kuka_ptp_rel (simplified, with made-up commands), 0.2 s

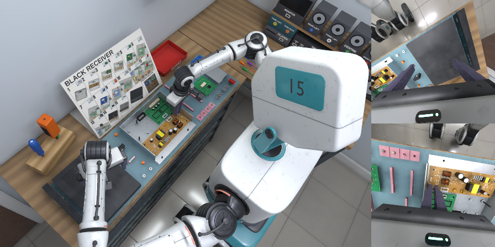R joints 96 27 -106 98 94 -76 67, 454 -97 59, 0 0 -100, -5 100 0, 8. L joints 106 69 -102 113 94 -87 26, 428 328 144, 8 -2 -100, 30 95 0, 128. Torso joints 338. Base. Camera 108 455 1109, 23 -44 -87, -75 -65 14

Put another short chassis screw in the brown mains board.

R: PTP_REL {A1 -0.75, A2 -0.17, A3 -0.33, A4 -0.23, A5 -0.70, A6 0.58, A7 0.09}
R: GRIP(0.0)
